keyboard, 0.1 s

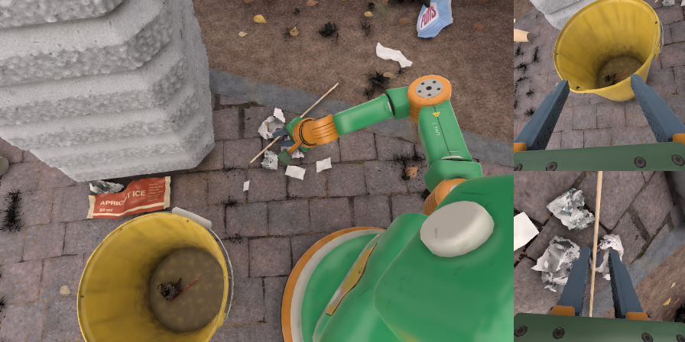R 38 768 405, -38 85 36, -57 -52 63, 24. L -164 481 -163, -28 63 72, 95 29 12, 80. Camera 846, -3 93 37, 100 4 0

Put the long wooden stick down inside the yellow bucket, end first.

R> a4 f9 w2
